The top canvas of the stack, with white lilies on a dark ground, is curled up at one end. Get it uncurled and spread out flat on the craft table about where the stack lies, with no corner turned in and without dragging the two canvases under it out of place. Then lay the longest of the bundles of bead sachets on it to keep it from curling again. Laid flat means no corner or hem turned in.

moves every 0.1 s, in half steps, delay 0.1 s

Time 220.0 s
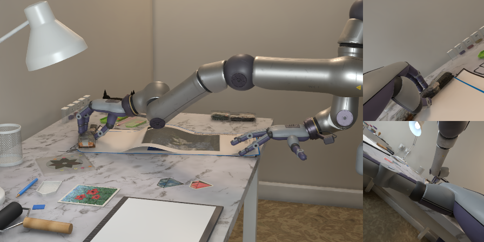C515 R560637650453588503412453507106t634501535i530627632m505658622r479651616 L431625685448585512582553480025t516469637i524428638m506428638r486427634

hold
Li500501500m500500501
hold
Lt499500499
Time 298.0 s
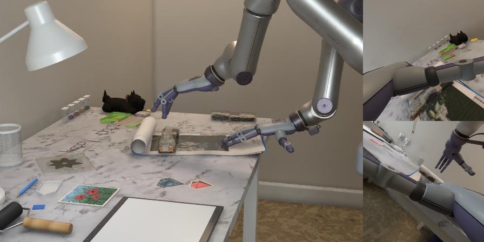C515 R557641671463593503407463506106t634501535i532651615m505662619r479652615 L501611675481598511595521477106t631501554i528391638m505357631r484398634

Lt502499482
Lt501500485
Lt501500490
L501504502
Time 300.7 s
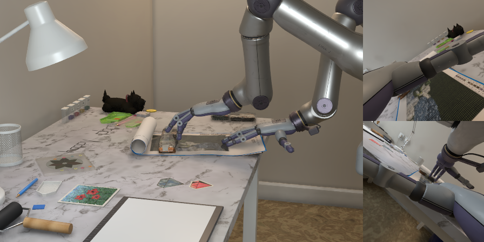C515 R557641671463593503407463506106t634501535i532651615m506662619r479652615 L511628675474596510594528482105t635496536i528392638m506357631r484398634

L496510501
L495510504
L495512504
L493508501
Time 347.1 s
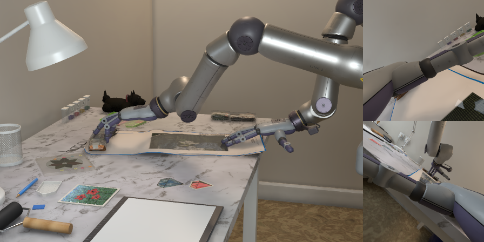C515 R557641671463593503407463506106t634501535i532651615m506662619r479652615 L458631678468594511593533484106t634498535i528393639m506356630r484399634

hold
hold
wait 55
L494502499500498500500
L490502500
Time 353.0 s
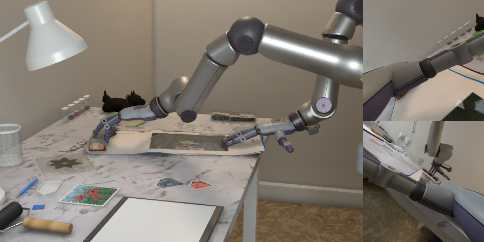C515 R557641671463593503407463506106t634501535i532651615m506662619r479652615 L457631678468594511593534485106t634498535i528393639m505356630r484399634

L487502503499496498500
L487500503
L487500503500496500500
L488502502500496500500
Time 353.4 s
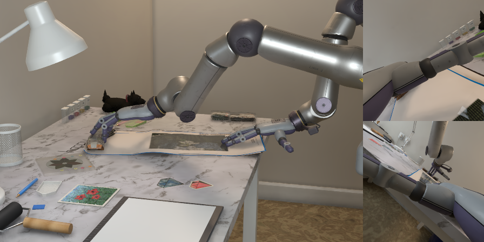C515 R557641671463593503407463506106t634501535i532651615m506662619r479652615 L455631678468594510593533487106t634498535i528393639m506356630r484399634

L488502502502496499500
L487500503502496499500
L487500503499496498500
L488502502499496498500
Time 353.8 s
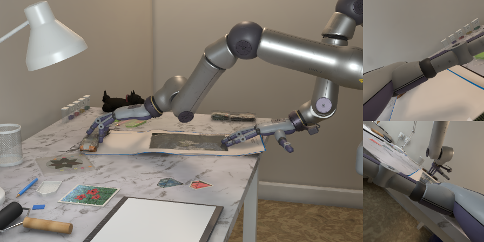C515 R557641671463593503407463506106t634501535i532651615m505662619r479652615 L452631679468594509594533490106t634498535i528393639m505356630r484399634

L488502502500496500500
L488502502500496500500
hold
hold
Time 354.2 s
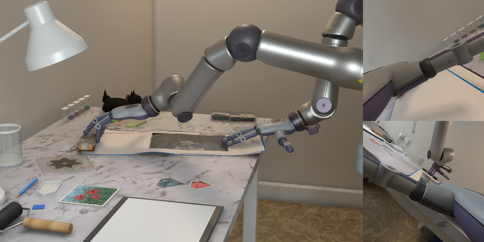C515 R557641671463593503407463506106t634501535i532651615m505662619r479652615 L450631679467594508594533492106t634498535i528393639m506355630r484399634

hold
hold
hold
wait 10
L500504500500500503500
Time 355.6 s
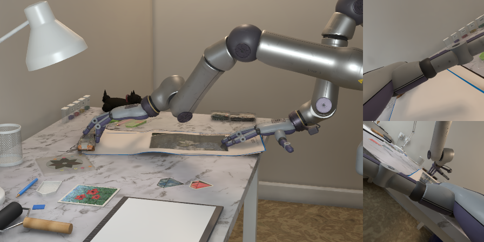C515 R557641671463593503407463506106t634501535i532651615m506662619r479652615 L450631679467594508594533492106t634498535i528393638m505355630r484398634

L500508500501500507500
L502512499502500509500
L502512499501502507500
L502512499499502508500
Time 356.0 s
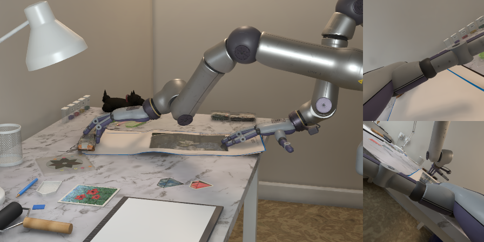C515 R557641671463593503407463506106t634501535i532651615m506662619r479652615 L450633679462592509592538492106t634498535i528392638m506355630r484398634

L502512499501500507500
L500512500502500509500
L501512502501502507500
hold
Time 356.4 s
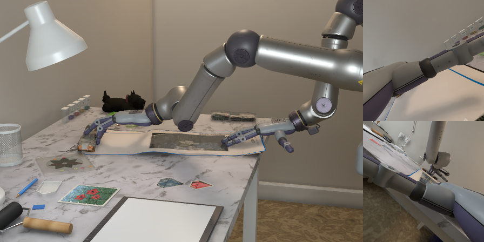C515 R557641671463593503407463506106t634501535i532651615m506662619r479652615 L450634679456589510589545492106t634498535i528392638m506354630r484398634

L500506500500500500500
hold
hold
hold
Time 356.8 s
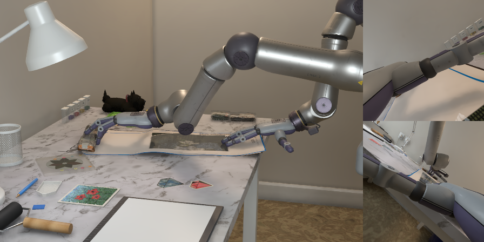C515 R557641671463593503407463506106t634501535i532651615m505662619r479652615 L450635679454588510588547491106t634498535i528392638m505354629r484398634

hold
hold
hold
hold
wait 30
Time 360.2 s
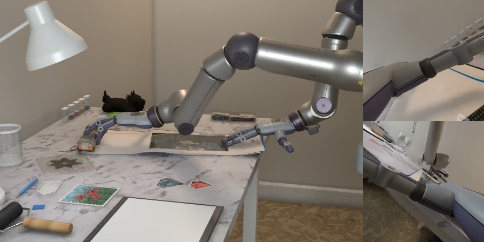C515 R557641671463593503407463506106t634501535i532651615m506662619r479652615 L450635679454588510588547491106t634498535i528392638m505354629r484398634

hold
hold
hold
hold
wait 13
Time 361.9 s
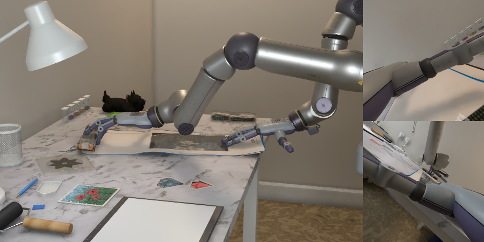C515 R557641671463593503407463506106t634501535i532651615m505662619r479652615 L450635679454588510588547491106t634498535i528392638m506354629r484398634

hold
hold
hold
hold
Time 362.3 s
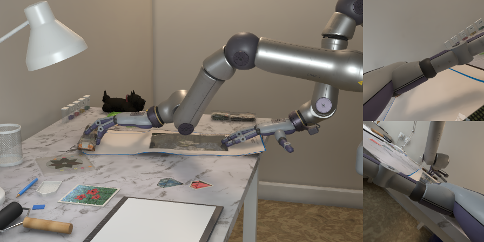C515 R557641671463593503407463506106t634501535i532651615m505662619r479652615 L450635679454588510588547491106t634498535i528392638m505354629r484398634

hold
hold
hold
hold
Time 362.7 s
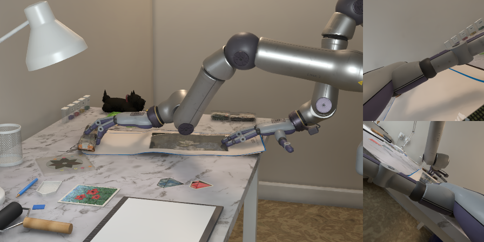C515 R557641671463593503407463506106t634501535i532651615m506662619r479652615 L450635679454588510588547491106t634498535i528392638m506354629r484398634

hold
hold
hold
hold
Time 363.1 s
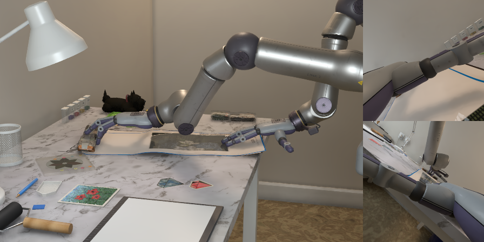C515 R557641671463593503407463506106t634501535i532651615m505662619r479652615 L450635679454588510588547491106t634498535i528392638m505354629r484398634

hold
hold
hold
hold
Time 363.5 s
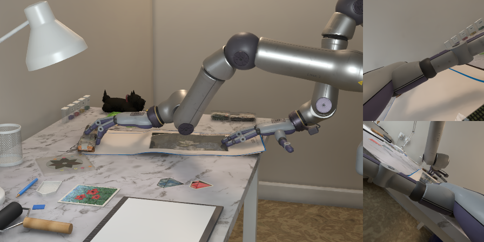C515 R557641671463593503407463506106t634501535i532651615m505662619r479652615 L450635679454588510588547491106t634498535i528392638m506354629r484397634

hold
R503502500
R503498500
R503492500
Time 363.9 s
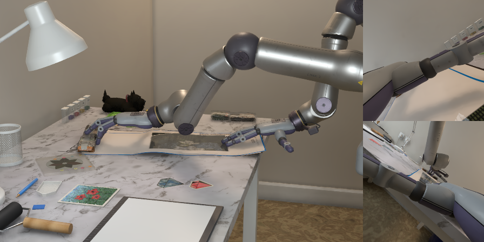C515 R557640671464593503407464506106t634501535i532651615m506661619r479651616 L450635679454588510588547491106t634498535i528392638m505354629r484397634

R502486499
R500468497
R502450493
R508446478500500503500
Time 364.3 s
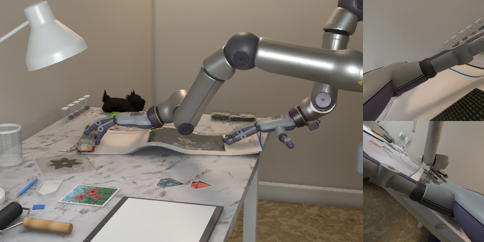C515 R557635671465594503406465506106t634501535i532649616m505658622r479651616 L450635679454588510588547491106t634498535i528392638m505354629r484397634

R511458463499500506500
R512468451501500507500
R515474446502500509500
R516480443500500510500
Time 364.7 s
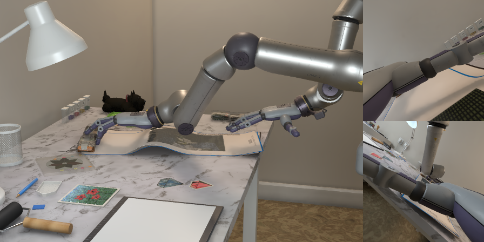C515 R560626662461592503408461506106t634501535i532649616m506658622r479651616 L450635679454588510588547491106t634498535i528392638m505354629r484397634

R517488445499500508500
R513506453501500507500
R509522464501500504500
R505518481500500503500
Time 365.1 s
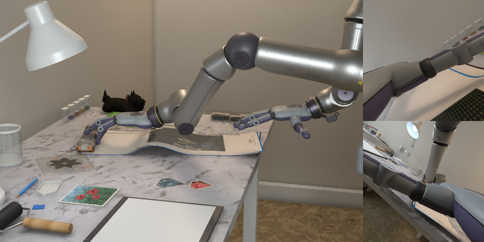C515 R563626651456590503411455506106t634501535i532649616m505658622r479651616 L450635679454588510588547491106t634498535i528392638m506354629r484397634

R502506493
hold
R500500500
hold
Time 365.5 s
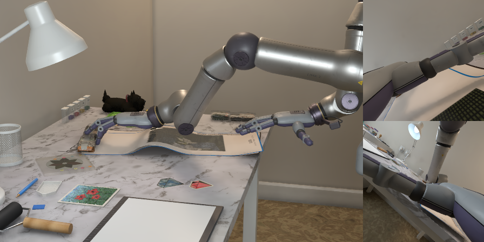C515 R563627649455589503411455506106t634501535i532649616m505658622r479651616 L450635679454588510588547491106t634498535i528392638m506354629r484397634

hold
hold
Ri500497503
Ri499490508
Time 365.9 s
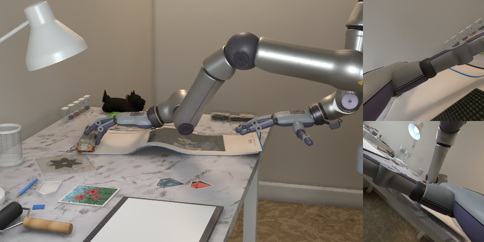C515 R563627650455589503411455506106t634501535i532649616m505658622r479651616 L450635679454588510588547491106t634498535i528392638m505354629r484397634

Ri499491507
Ri499492506
Ri499495504
Ri499495504
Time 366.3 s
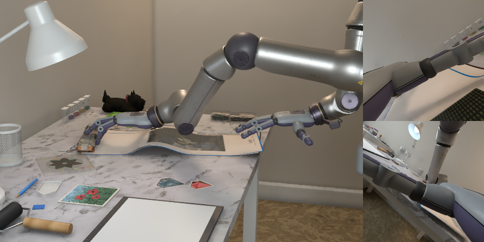C515 R563627650455589503411455506106t634501535i531639624m505658622r479651616 L450635679454588510588547491106t634498535i528392638m505354629r484397634

Ri499495504
Ri499492505
Ri499490505
Ri499490505
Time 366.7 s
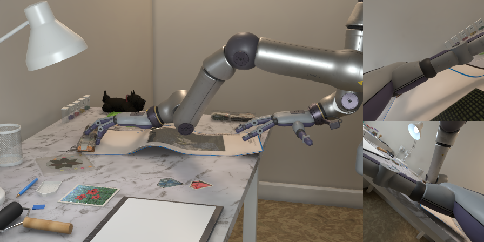C515 R563627650455589503411455506106t634501535i530631630m506658622r479651616 L450635679454588510588547491106t634498535i528392638m505354629r484397634

Ri499492504
Ri499494503
Ri499494503
Ri499493503
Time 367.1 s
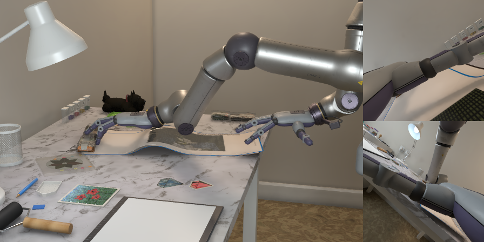C515 R563627650455589503411455506106t634501535i529621635m506658622r479651616 L450635679454588510588547491106t634498535i528392638m506354629r484397634

hold
hold
hold
hold
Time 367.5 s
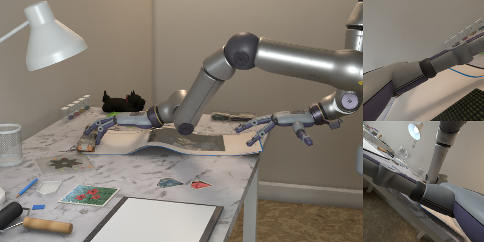C515 R563627650455589503411455506106t634501535i528615637m506658622r479651616 L450635679454588510588547491106t634498535i528392638m506354629r484397634

hold
hold
hold
hold
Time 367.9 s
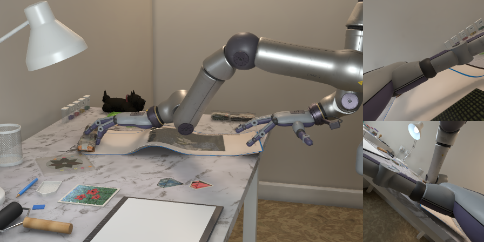C515 R563627650455589503411455506106t634501535i528615637m505658622r479651616 L450635679454588510588547491106t634498535i528392638m506354629r484397634

hold
hold
hold
hold
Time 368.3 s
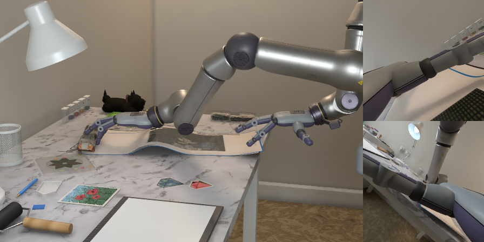C515 R563627650455589503411455506106t634501535i528615637m505658622r479651616 L450635679454588510588547491106t634498535i528392638m505354629r484397634

hold
hold
hold
hold
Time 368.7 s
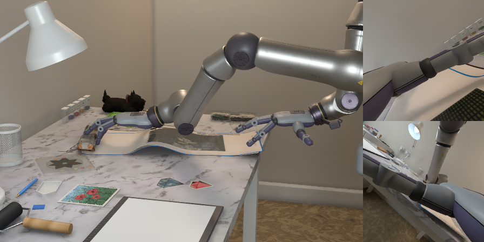C515 R563627650455589503411455506106t634501535i528615637m506658622r479651616 L450635679454588510588547491106t634498535i528392638m506354629r484397634

hold
hold
hold
hold
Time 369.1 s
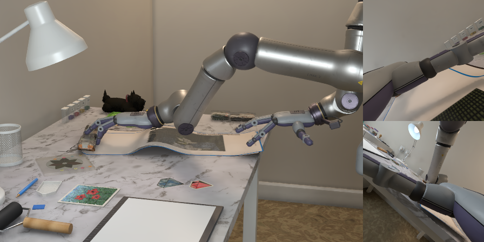C515 R563627650455589503411455506106t634501535i528615637m505658622r479651616 L450635679454588510588547491106t634498535i528392638m506354629r484397634

hold
hold
hold
hold
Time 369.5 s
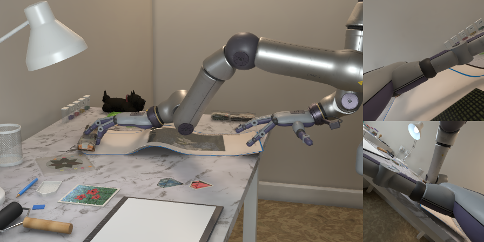C515 R563627650455589503411455506106t634501535i528615637m506658622r479651616 L450635679454588510588547491106t634498535i528392638m505354629r484397634

hold
hold
hold
hold
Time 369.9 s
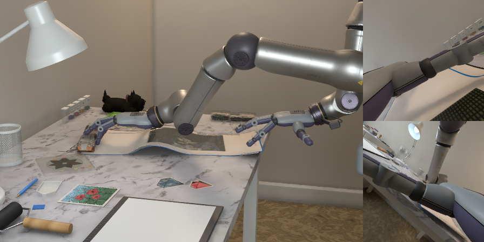C515 R563627650455589503411455506106t634501535i528615637m506658622r479651616 L450635679454588510588547491106t634498535i528392638m506354629r484397634

hold
hold
hold
hold
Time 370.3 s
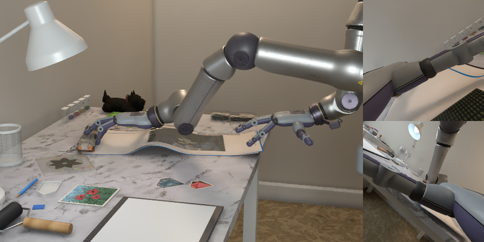C515 R563627650455589503411455506106t634501535i528615637m506658622r479651616 L450635679454588510588547491106t634498535i528392638m506354629r484397634

hold
hold
hold
hold
